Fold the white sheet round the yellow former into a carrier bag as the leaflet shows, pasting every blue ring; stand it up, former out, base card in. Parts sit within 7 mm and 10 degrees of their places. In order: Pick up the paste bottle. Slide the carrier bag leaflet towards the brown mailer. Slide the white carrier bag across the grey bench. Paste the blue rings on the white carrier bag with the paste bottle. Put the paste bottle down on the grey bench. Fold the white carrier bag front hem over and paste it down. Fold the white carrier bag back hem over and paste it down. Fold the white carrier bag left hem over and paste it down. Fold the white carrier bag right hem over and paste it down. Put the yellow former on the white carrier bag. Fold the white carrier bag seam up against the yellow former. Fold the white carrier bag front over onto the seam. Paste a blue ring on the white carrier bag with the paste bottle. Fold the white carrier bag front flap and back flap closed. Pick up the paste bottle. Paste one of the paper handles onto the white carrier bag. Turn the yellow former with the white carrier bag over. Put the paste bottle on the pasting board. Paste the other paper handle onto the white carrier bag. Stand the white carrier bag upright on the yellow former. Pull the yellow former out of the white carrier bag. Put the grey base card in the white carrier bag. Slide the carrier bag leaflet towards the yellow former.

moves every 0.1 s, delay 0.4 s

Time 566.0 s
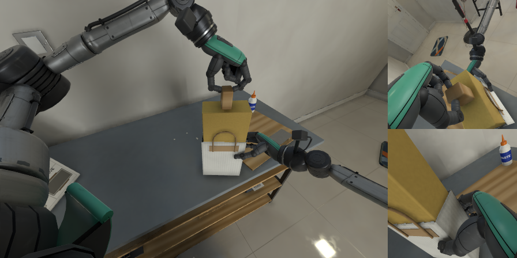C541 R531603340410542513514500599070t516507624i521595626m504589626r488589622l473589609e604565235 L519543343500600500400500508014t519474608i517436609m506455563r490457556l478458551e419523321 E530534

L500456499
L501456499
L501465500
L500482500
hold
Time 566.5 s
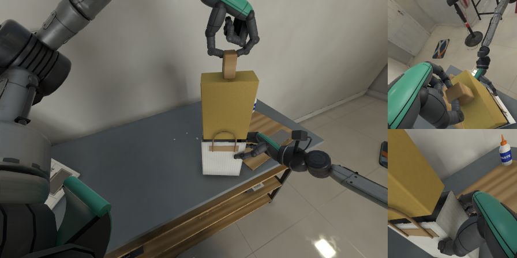C541 R531603340410542513514500599070t516507624i521595626m504589626r488589622l473589609e604565235 L519523343500600500400500508014t519474608i518436609m506455563r490457556l478458551e426515321 E530534

hold
hold
hold
L484498503e490500497
Rt497510500 L468498508t498491496e479504494
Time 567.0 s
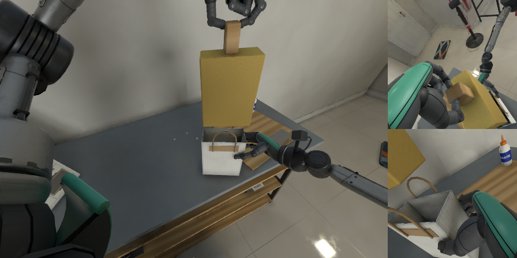C541 R531603340410542513514500599070t516507624i521595626m503589626r488589622l473589609e604565234 L519515343500600500400500508014t519474608i518436609m506455563r490457556l478458551e430511321 E530534

L459499511e475507493
L459500511e477508493
L459504513e478509493
Rt498507500m501495500 L459509515e478513493
Rt499502500m500498500r500499500 L458513517e478514492
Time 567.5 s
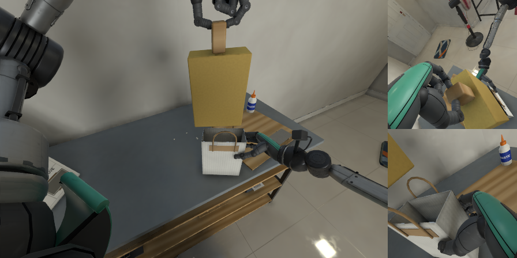C541 R531603340410542513514500599070t515507625i521595626m503589626r488589622l473589609e604565235 L506515346500600500400500508014t518474608i518436608m506455563r490457556l478458551e423513319 E530534

Rt500499500i500501500m500501500r500501500 L457515518e479513491
Rt500499500i500502500r500502500l500501500 L458516519e482510491
Rt500499500i500503500m500502500r500503500l500502499 L460518520
Rt500498500i500503500m500503500r500503500l500503499 L465521523
Rt500493500i500505499m500507500r500507500l500507497 L469524525
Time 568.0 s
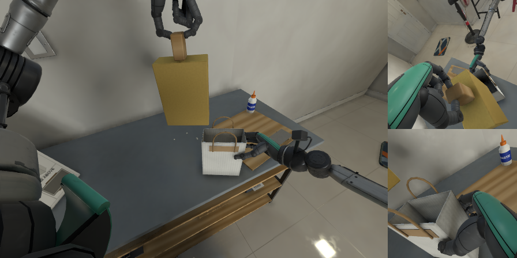C541 R531603340410542513514500599071t515506625i521595626m504589626r488590622l473589609e604565235 L486520354500600500400500508014t518474608i518436609m506455563r490457556l478458551e410520315 E530534

Rt500487500i500505499m500511500r500510500l500509496 L471527527499499501500
Ri500505499l500508497 L472529528
Rl499507497 L473529528500499500500
R503498499i500503499r500502500l499506497 L474529528501498500500
R516490498 L474528528
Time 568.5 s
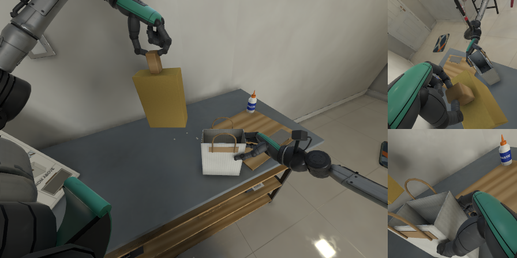C541 R531603340410542513514500599092t515494625i521602625m504599626r488600622l474594607e604565235 L466534369500600499400500507014t518474608i518436609m506455563r490457556l478458551e404525312 E530534

R531481496i500499500 L474528528
R537474495i500497501l499502499 L474528528500499501500
R536471494i500497501 L475529527500498501500e512501509
R533468495 L479530522e510502506
R530468495 L484530516501499500500e507505505
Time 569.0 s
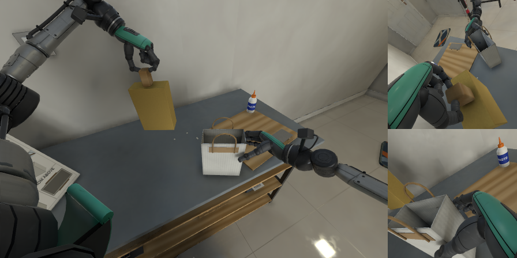C541 R540598339410542513515500599096t515492624i521604625m504602626r487603622l473600605e607564231 L452550384500600500400500505014t518474608i518436609m506455563r490457556l478458551e406529314 E530534

R518479497 L491531509e502508502
L497531503
L499524500
R500499500 L500516500
L500511499
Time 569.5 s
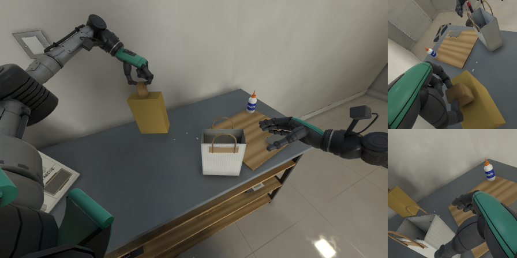C541 R554584337410542513515500599096t515492624i521602625m504602626r487603622l472601604e612557225 L443566393500600499400500503014t518474608i518436609m506455563r490457556l478458551e410531317 E530534

L500510499
R500500499 L500505499
hold
hold
hold
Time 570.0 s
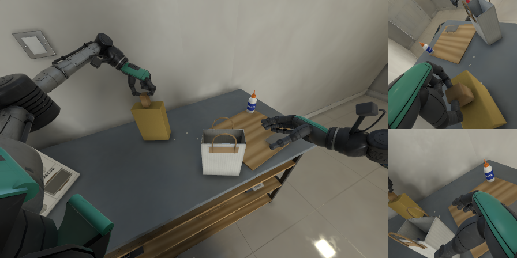C541 R554584337410542513515500599096t515492624i521602625m504602626r487603622l472601604e612557225 L443576394500600500400500503014t518474608i518436608m506455563r490457556l478458551e409535316 E530534

L500502500t499495498i501508496
Lt500499500i500501500
Lt500501500i500499500
Lt500502500i500498500
Lt500503500i500498500
Lt500503500i500497500
Lt499508500i499491499m500501504r500502503l500501503
Lt498509500i498489499m500501506r500501503
